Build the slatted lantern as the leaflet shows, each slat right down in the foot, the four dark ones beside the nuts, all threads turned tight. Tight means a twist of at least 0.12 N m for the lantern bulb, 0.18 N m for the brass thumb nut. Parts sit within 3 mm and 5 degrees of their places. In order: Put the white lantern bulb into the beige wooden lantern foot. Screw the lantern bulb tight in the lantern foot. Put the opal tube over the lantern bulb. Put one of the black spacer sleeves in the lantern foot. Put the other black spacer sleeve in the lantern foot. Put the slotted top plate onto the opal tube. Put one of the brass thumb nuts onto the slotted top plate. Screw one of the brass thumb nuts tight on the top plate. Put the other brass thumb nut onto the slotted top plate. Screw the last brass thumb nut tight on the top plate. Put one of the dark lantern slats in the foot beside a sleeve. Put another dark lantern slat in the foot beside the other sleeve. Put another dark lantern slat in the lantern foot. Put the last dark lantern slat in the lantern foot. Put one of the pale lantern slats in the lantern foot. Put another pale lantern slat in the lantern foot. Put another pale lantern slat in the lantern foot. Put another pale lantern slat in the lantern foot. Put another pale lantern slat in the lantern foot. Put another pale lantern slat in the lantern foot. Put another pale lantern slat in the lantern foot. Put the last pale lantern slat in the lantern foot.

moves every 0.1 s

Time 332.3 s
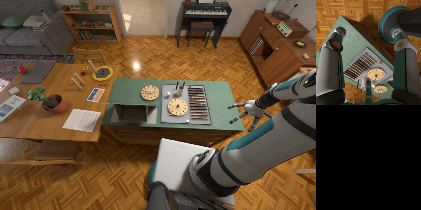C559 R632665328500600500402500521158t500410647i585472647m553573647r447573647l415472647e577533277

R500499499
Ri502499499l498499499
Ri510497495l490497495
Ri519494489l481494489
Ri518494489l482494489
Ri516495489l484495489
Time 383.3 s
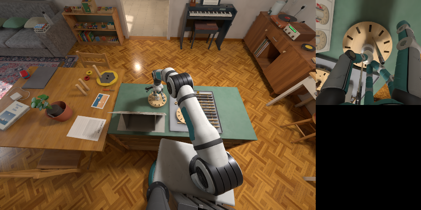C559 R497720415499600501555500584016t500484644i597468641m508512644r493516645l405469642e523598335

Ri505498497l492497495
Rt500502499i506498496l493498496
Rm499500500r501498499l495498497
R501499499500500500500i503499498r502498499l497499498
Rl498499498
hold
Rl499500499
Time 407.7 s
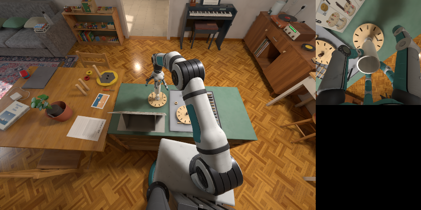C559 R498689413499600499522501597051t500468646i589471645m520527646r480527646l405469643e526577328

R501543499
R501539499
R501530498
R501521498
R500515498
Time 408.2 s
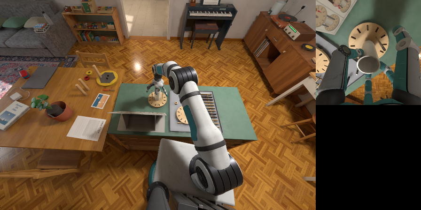C559 R498708413499600499522501597051t500468646i589471645m520527646r480527646l405469643e525588332

R500512499
R501510499
R501508499
R501505499
R501503498
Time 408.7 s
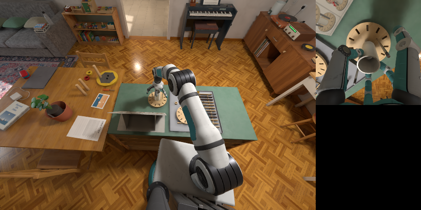C559 R498714413499600499522501597051t500468646i589471645m520527646r480527646l405469643e524593334

hold
hold
hold
Rt500510497m495492497r505493498l496499498
Rt500503499m498497499r502498499l499500499
Rt500499500m500501500r500501500l501500500
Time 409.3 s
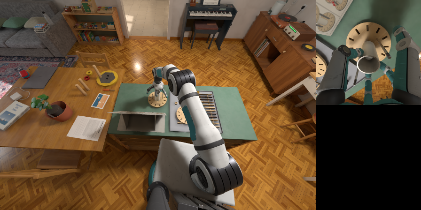C559 R498715413499600500522501597052t500467647i589471645m520528646r480527646l404469643e524593334

Rm500501500l501500501
Rm500501500r499501500
R501497499t500499500m501501500
R501491499t500496500i504499498m502502500r498503500l498500499
R502484499t500492500i510497495m504505500r496505500l493498495
R508475500i516495491l491497494
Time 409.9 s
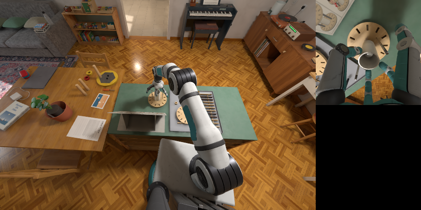C559 R499710413499600500522501597063t500460647i595470642m523532647r477532646l401468641e525590333

R518469501t500496500i513495492l489496491
R533466503i512496492
R546466505500499500500i509497492l493498494
R556472507
R561480508i503499497
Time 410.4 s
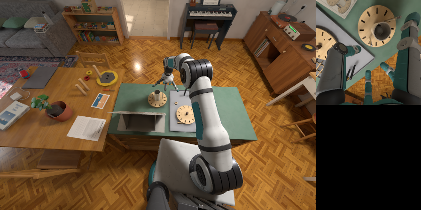C559 R521694417498600500521500598068t500458647i609465633m525534647r475534646l395466636e535578331

R564490509500500499500i504498496l496499496
R566496509i504498496
R567499508
R567499509500499499500i504499496
R567499509
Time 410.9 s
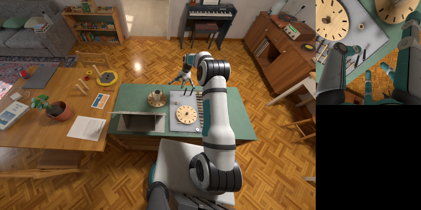C559 R556693422499600500520500598068t500458647i610464632m525534647r475534646l395466636e552579333

R567500509
R563506508
R556513507
R542523505
R527528503
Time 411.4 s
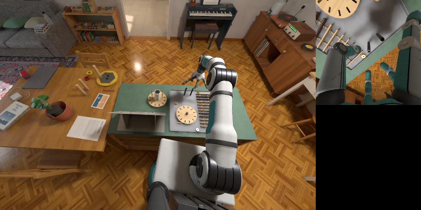C559 R584701426499600500520501598068t500458647i611464631m525534647r475534646l395466636e566592336

R513524500
R504515499
R500506499
hold
R500499499
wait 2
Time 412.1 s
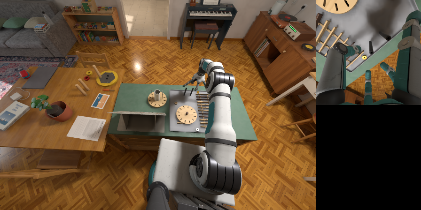C559 R587707427500600500520500598068t500458647i611464631m525534647r475534646l395466636e568598337

hold
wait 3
R498504499500499500500t500504500i502499498m498497500r502498500l492497493
R496509499t500505500m497496500r503496500
R495514500t500505500m497496500
R495516500t500505500m497496500r503496500
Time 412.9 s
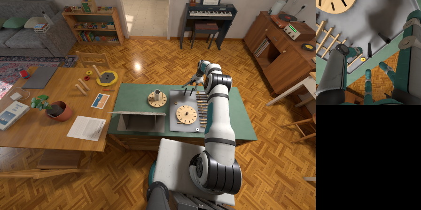C559 R585711427500600500519500598059t500463647i611464630m522530647r478531646l388464630e567601338

R496516499t500505500m497496500r503496500
R498512500t500505500m497496500r503496500
R499509499t500505500m497496500r503496500
R500507498t500505500m497496500r503496500
R501505498t500505500m497496500r503496500
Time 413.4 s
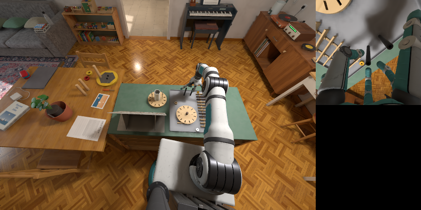C559 R583718427500600500519500598045t500471647i612464630m518525647r482525646l387463629e567607338

R501503499t500505500m497496500r503496500
Rt500505500m497496500r503496500
Rt500505500m497496500r503496500
Rt500505500m497496500r503496500
Rt500505500m497496500r503496500
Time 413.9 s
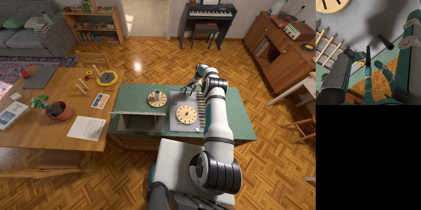C559 R584718427500600500520500598030t500478647i612464630m514519647r486519647l387463629e567608338

Rt500505500m497496500r503496500
Rt500505500m496495500r503496500
Rt500505500m496495500r503496500
Rt500505500m496495500r503496500
Rt500505500m496495500r503496500
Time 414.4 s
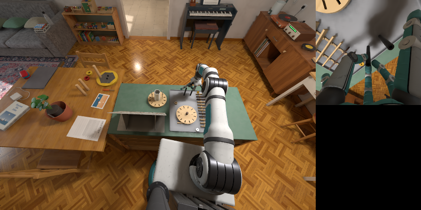C559 R584718427500600500519500598016t500486647i612464630m509513647r490514647l387463629e567608338

Rt500505500m496495500r503496500
Rt500505500m496495500r503495500
Rt500502499m498498499r501498499
Rt500509494i500501500m495493494r505494495l501501501
Rt500516489i497501503m491488490r509489491l504501504
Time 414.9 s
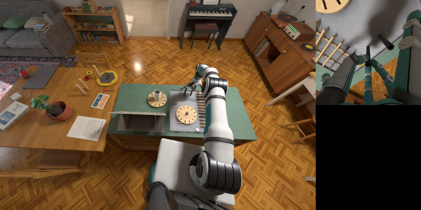C559 R584718427500600500520500598009t500489647i611464631m507510647r491512647l388464630e567608338

Rt500520486i494502505m489485488r511486489l507502506
Rt500518488i493502505
Ri493502505l506502505
Ri494502505l506502505
Ri494502504l506502505
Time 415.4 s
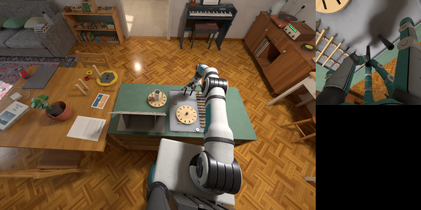C559 R584718427500600500519500598008t500490646i602467639m507510647r492512646l397466637e567608338

Ri494502504l505502504
hold
Ri496501502r510485489
Ri504499497l496499497
Rl496499497
Ri506498496r509488491
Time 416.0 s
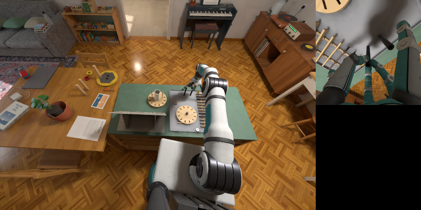C559 R584718427500600500519500598008t500490646i599468640m507509647r492511646l399467639e567608338

Ri506498496l496499497
Ri506498496
Ri505498496
Ri503499497l496498497
Ri503499497
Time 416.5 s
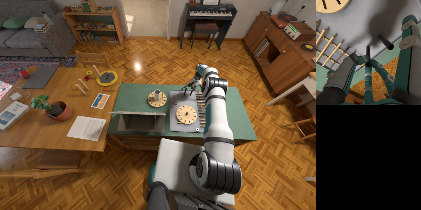C559 R584718427500600500519500598008t500490646i606466635m507510647r492512646l397467638e567608338

hold
hold
R500493498
R500487498
R501480499
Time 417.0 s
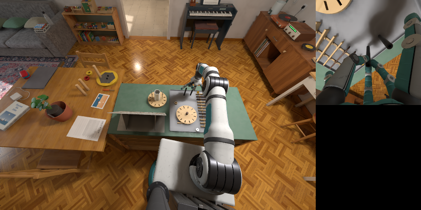C559 R583716427500600500520500598008t500490646i608465633m507510647r492512646l394465635e566606338

R501476498500499500500
R499469498
R497463498
R494453497
R490446496
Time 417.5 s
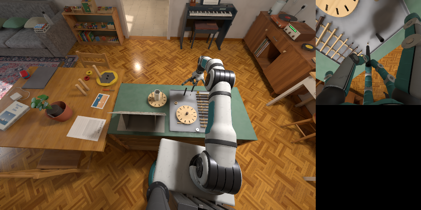C559 R582698427500600500519500598008t500490646i608465633m507510647r492512646l394465635e565591336

R481447495
R471455492500500499500
R458469490
R447480488500499500500
R440488487500499500500
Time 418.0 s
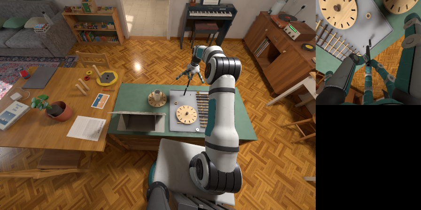C559 R563678423501600501518499598008t500490646i608465633m507510647r492512646l394465635e556573330

R438491486
R438492485500499500500
R438491485
R438491486
R440492486501500500500
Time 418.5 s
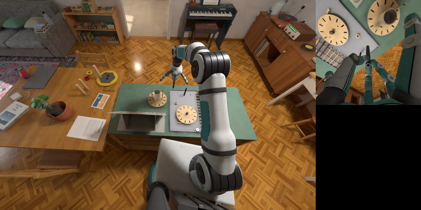C559 R529674416502600501517498599008t500490646i608465633m507510647r492512646l394465635e540565325

R448494488
R458497490500499500500
R474501493
R488504496
R498504498
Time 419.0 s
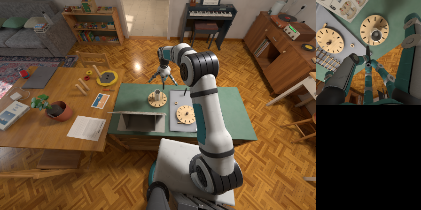C559 R510674412503600502516498599008t500490646i608465633m507510647r492512646l394465635e532564323

R500503499
hold
R501499498
hold
hold
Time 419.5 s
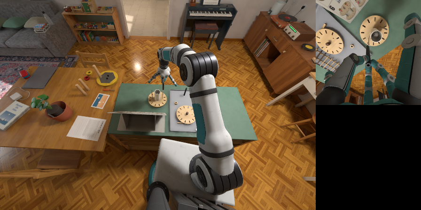C559 R510675412502600502516498599008t500490646i608465633m507510647r492512646l394465635e532565323

hold
hold
R501500499501500501500
R501502499
R501504499502500501500
R501504499
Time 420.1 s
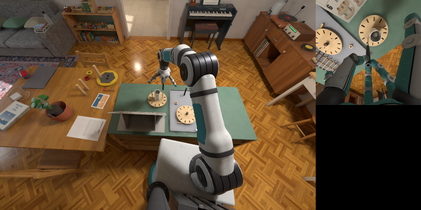C559 R510676413501600504516496599008t500490646i608465633m507510647r492512646l394465635e532565323

R502504500501500501500
R502505499501500501500
R501504499
R501503499
R501504499
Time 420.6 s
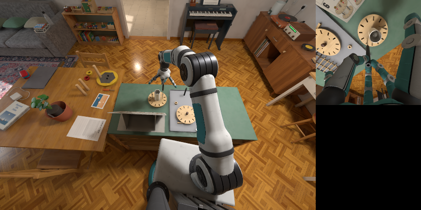C559 R510679413500600505516495599008t500490646i608465633m507510647r492512646l394465635e532565324

R501505498
R501504498
R501504498
R501504499500496500500
R501503499500489500500
